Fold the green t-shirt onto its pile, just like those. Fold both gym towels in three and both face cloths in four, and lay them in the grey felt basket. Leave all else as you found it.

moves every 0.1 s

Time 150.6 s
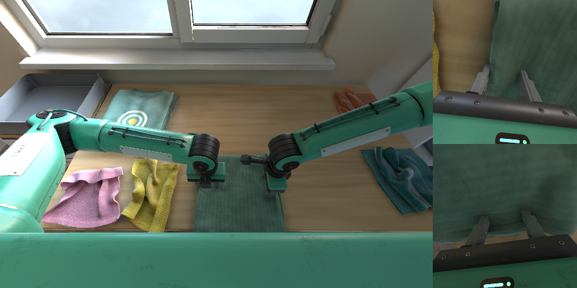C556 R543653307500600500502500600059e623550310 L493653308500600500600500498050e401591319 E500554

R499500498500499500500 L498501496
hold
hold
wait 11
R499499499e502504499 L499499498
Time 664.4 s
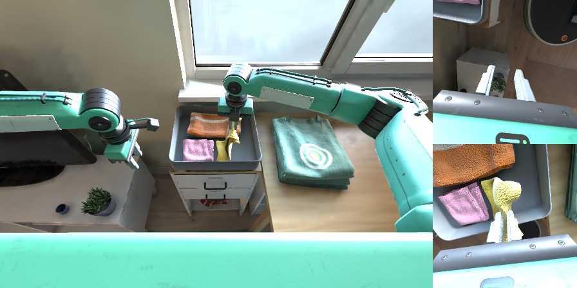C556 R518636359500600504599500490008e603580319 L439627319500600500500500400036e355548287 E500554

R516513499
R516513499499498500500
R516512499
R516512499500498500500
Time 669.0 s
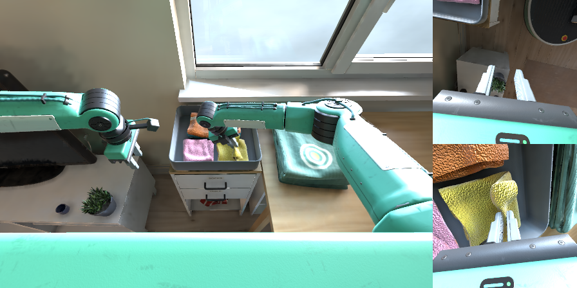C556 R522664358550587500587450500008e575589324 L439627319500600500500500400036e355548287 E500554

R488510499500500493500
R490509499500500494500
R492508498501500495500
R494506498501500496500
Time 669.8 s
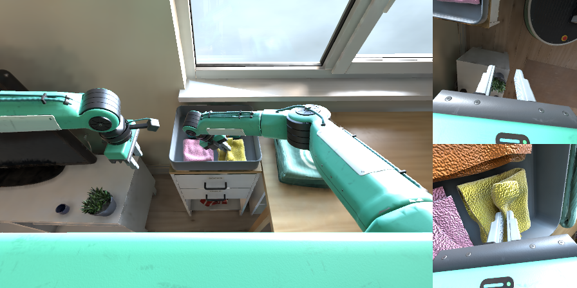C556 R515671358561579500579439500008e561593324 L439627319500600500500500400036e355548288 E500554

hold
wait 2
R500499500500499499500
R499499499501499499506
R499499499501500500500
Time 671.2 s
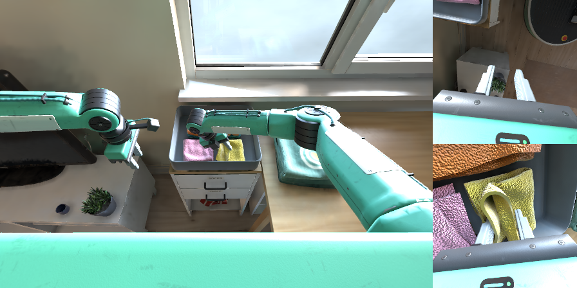C556 R512671358549587501587451501036e567594323 L439627319500600500500500400036e355548288 E500554

R499500499500500504500
R499500499500500505500
R498501499500500506500
R497501500500500507500
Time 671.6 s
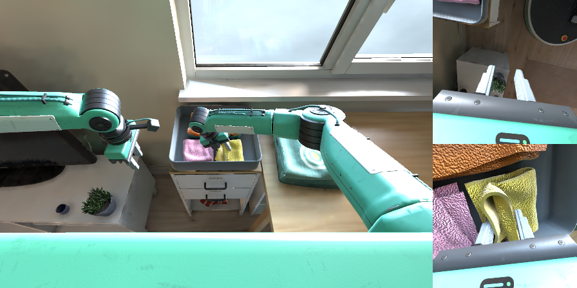C556 R511672358542591501591458501036e569594323 L439627319500600500500500400036e355548288 E500554

R496501499500500509500
R496501499500500510500
R496501499500500511500
R495501499500500512500
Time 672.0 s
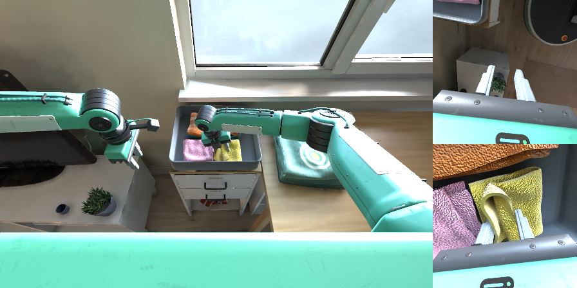C556 R509673358527596501596473501036e576595322 L439627319500600500500500400036e355548288 E500554

R495500500500500513500
R495500499500500514500
R496500499500500514500
R495499499500500514500e517504495
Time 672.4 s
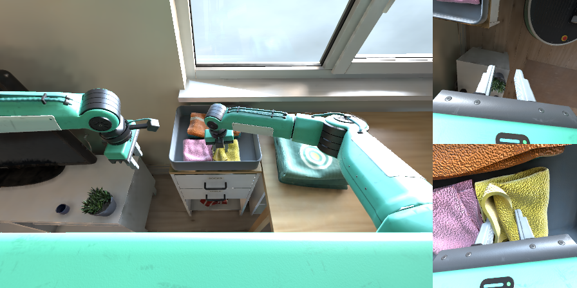C556 R506673358507600501600493501036e584598319 L439627319500600500500500400036e355548288 E500554

R495498499500500513500
R495498500500500513500
R493499499499500514500
R491498499499500514500
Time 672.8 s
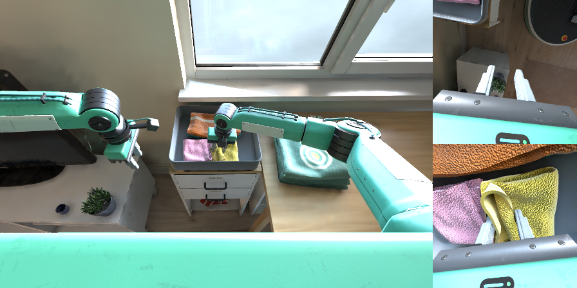C556 R503673358486599500599514500036e591600316 L439627319500600500500500400036e355548287 E500554

R489498499500500513500
R488497499500500511500
R489495498500500509500
R492488498500500504500
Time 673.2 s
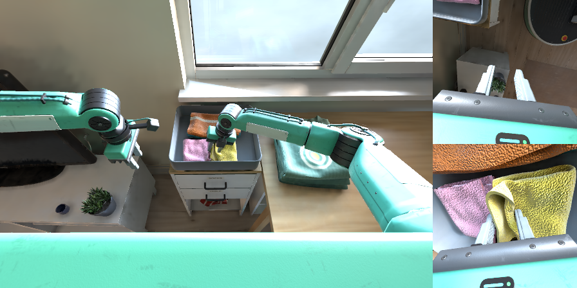C556 R498671358472596500596528500036e594604313 L439627319500600500500500400036e355548287 E500554

R493480499500500498500
R495475499501500495500
R498475498501500495503e494484510
R501476497500500495500e495483510
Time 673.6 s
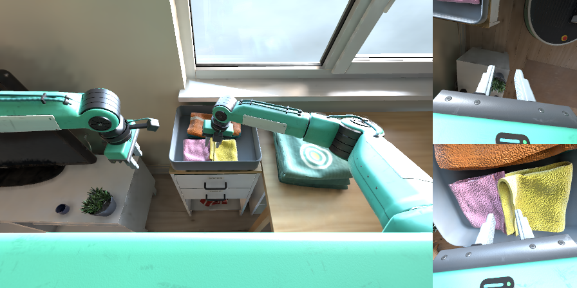C556 R496661357478598501598522500039e592598317 L439627319500600500500500400036e355548287 E500554

R504477498500500494505
R506478498500500494500
R507478498500500495504
R509479497500500495500
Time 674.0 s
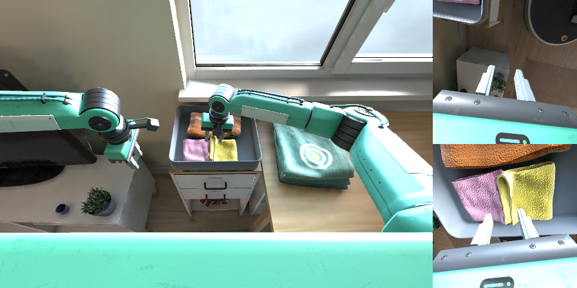C556 R498651357486599501599514501045e591592320 L439627319500600500500500400036e355548287 E500554

R510479497500500495505
R511480497500500495500
R512482497500500495504
R513484497500500495500
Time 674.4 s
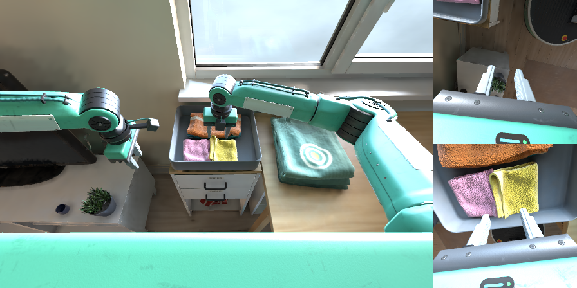C556 R503643356494600501600506500054e593587321 L439626319500600500500500400036e355548287 E500554

R513486498500500496503
R511488498500500497500
R510489498500500498500
R509491498500500498500
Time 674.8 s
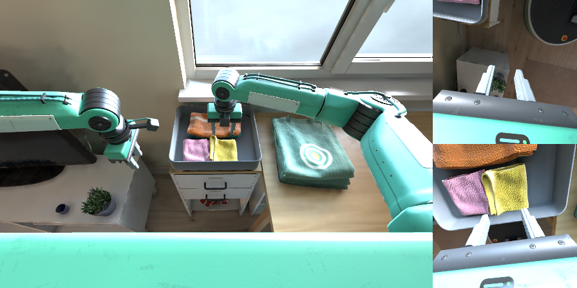C556 R508638355499600501600501500057e595583321 L439626319500600500500500400036e355548287 E500554

R508494498500500498503
R505496498
R503497499
R502498499
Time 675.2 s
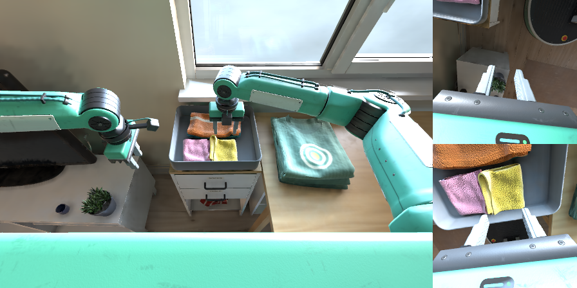C556 R509636355500600501600500500060e596582321 L439626319500600500500500400036e355548287 E500554

hold
hold
R504502500500500500497e502497500
R508507501500500501500
R513513501500500503500
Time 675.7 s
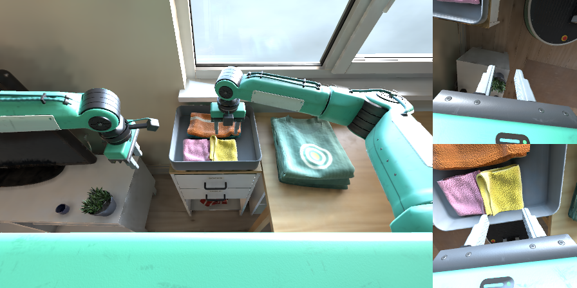C556 R511638355500600501600500500060e598581321 L439627319500600500500500400036e355548287 E500554

R517519502500500504500
R519524502500500504500
R517526502500500505482
R513528502499500505500
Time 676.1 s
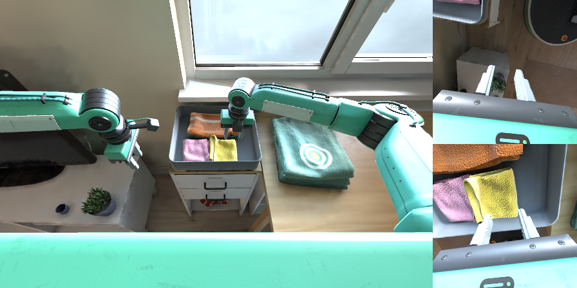C556 R518648357493600500600507501039e605587316 L439627319500600500500500400036e354548287 E500554

R509529501500500504497
R505529500500500504500
R503529500500500504500
R503529500500500504500e501512494
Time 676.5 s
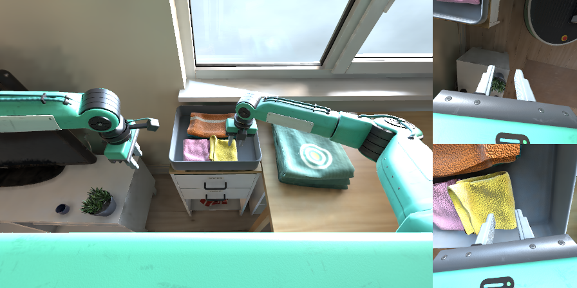C556 R521662357487599499599513501036e608595311 L439627319500600500500500400036e354548287 E500554

R503527499500500503500
R502519499501500502500
R500511499501501502500
R500504500
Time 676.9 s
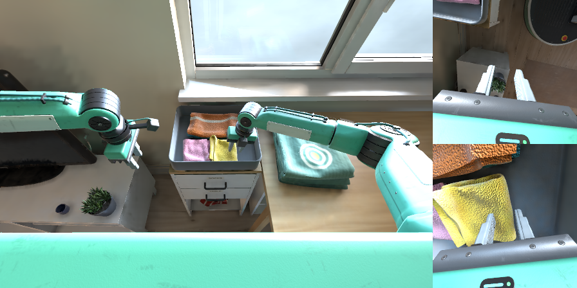C556 R521671357483599500599517500036e608598309 L439627319500600500500500400036e354548287 E500554

R501500500500500500500
hold
R500499499
R500500498
R501504498
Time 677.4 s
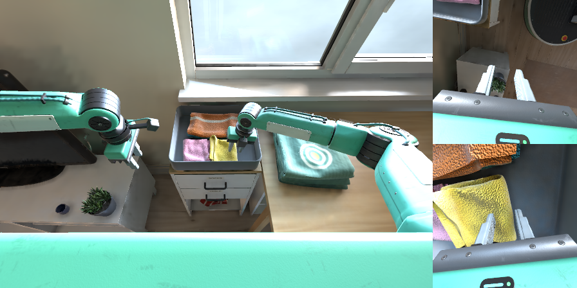C556 R521672357483599500599517500036e608599309 L439627319500600500500500400036e354548287 E500554

R502508499500500501500
R501508499
R500507499
R499506499
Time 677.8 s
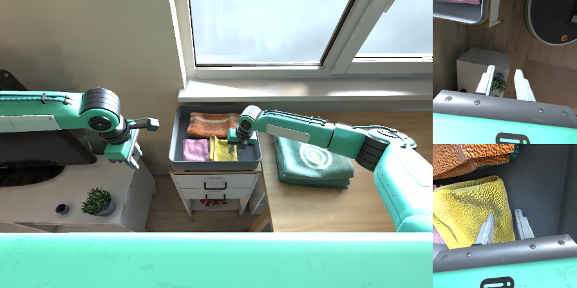C556 R521675357482598500598518500036e608600308 L439627319500600500500500400036e354548287 E500554

R499504499
hold
R500500499
hold
R500501499500500500491
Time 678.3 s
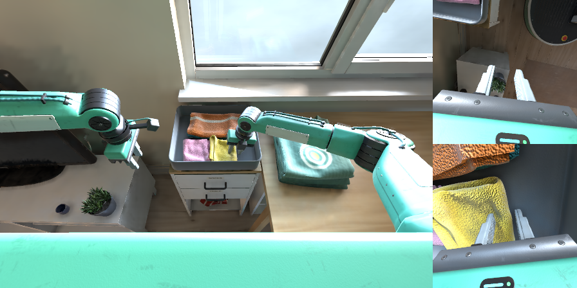C556 R521676357482598500598518500036e607601308 L439627319500600500500500400036e354548288 E500554

R499501499
R499500499500500499492
hold
R500502499500500500490
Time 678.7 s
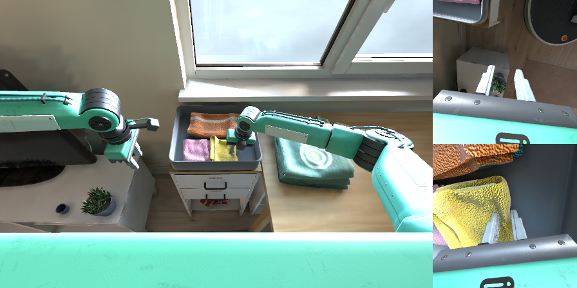C556 R521676357482598500598518500014e607601309 L439627319500600500500500400036e355548288 E500554

R499502499500500500490
R499502499500500500493
R498501499500500500493
R497502498500500500495
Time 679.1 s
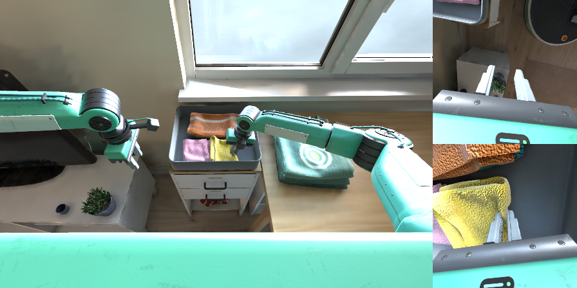C556 R520675358482598500598518500008e607601309 L439627319500600500500500400036e354548288 E500554

R497502498500500500495
R499502498
R499501498
hold
hold
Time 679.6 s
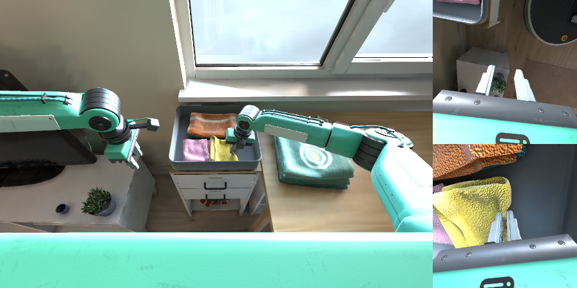C556 R520674358482598500598518500008e606601309 L439627319500600500500500400036e354548288 E500554

hold
R501500498500500498500
R502498498500500497500
R505498498500499495500
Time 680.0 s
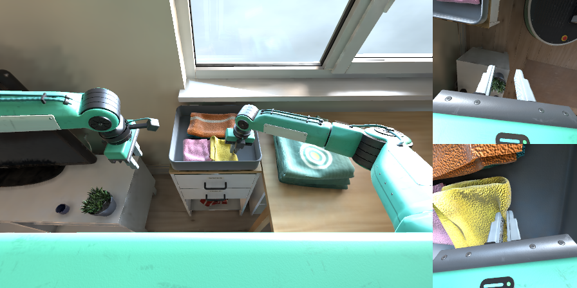C556 R520674357485599500599515501008e606600310 L439627319500600500500500400036e355548288 E500554

R509498499500500492500
R512498499500500491500
R513498500500500491500
R513499500500500490500
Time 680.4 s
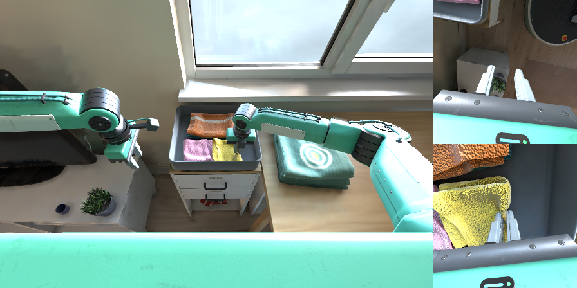C556 R525673357498600500600502501007e605598311 L439626319500600500500500400036e355548288 E500554

R513500499500500490500
R512500499500500491500
R512501499500500491500
R510501499500500493500
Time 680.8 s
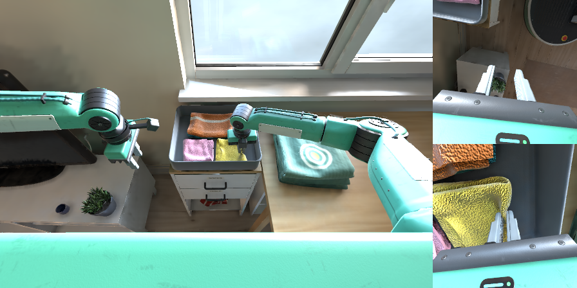C556 R530674357511599500599489501007e603596313 L439627319500600500500500400036e355548288 E500554

R507501499500500496500
R504501499500500498500
hold
hold
R503499499500500499500
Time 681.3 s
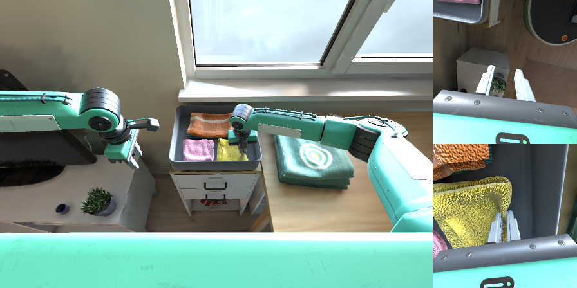C556 R531674357513599500599487501007e602596314 L439627319500600500500500400036e355548288 E500554

R504498499501501498510
R504498499501501499507
R503498500500500500507
R504498500
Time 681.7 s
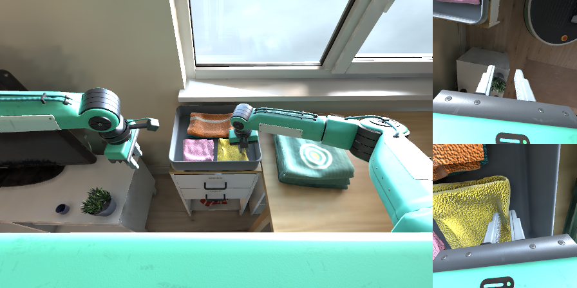C556 R532673357515599500599485500017e603595314 L439627319500600500500500400036e355548287 E500554

R505498499
R504497499
R502496499
R501495499
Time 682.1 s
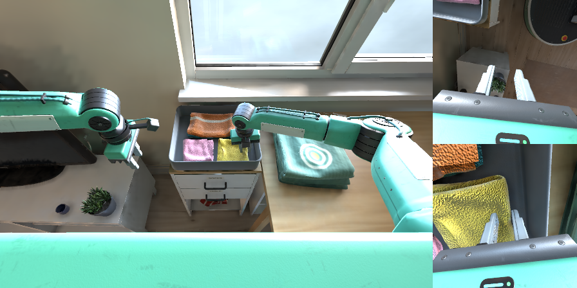C556 R533672357515599500599485500024e604595313 L439626319500600500500500400036e354548287 E500554

R501493499500500501504
R501487499e503492502
R501481499500500502508
R501475499500500503500
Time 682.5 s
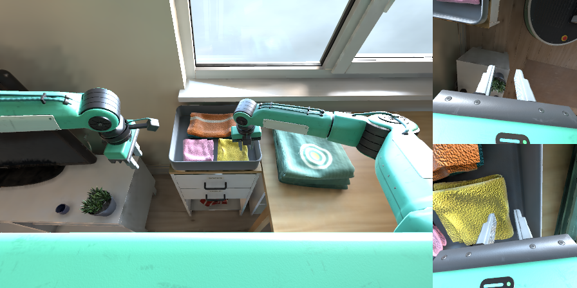C556 R534667357513599500599487500032e606592313 L439627319500600500500500400036e355548287 E500554

R500472499500500503506
R495471497500500502500
R492471496500500502507
R489472495500500502500
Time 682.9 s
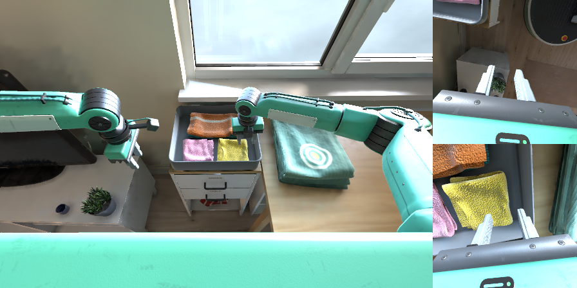C556 R532656357510600500600490500045e608587314 L439626319500600500500500400036e354548287 E500554

R487473495500500502509e495490506
R485475495500500502500e494489507
R484476495500500503512
R483477494500500503500
